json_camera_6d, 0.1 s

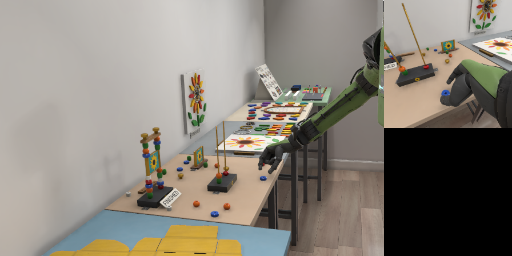R 279 154 1541, -47 87 -14, -54 -16 83, 22, tips 15 21 124, 16 72 125, 6 43 74, -10 40 66. Base. Camera 554, -6 -97 -22
{"arm": {"position": [0.279, 0.154, 1.541], "rotation": [-0.698, -0.464, -0.546, -0.542, -0.157, 0.826], "gripper": 0.022, "thumb": [0.015, 0.021, 0.124], "index": [0.016, 0.072, 0.125], "middle": [0.006, 0.043, 0.074], "ring": [-0.010, 0.040, 0.066]}, "base": [0.000, 0.000, 0.000]}

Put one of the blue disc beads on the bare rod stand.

{"arm": {"position": [0.275, 0.160, 1.541], "rotation": [-0.723, -0.471, -0.505, -0.490, -0.167, 0.856], "gripper": 0.017, "thumb": [0.015, 0.026, 0.123], "index": [0.016, 0.067, 0.124], "middle": [0.007, 0.044, 0.073], "ring": [-0.010, 0.040, 0.066]}, "base": [0.000, 0.000, 0.000]}
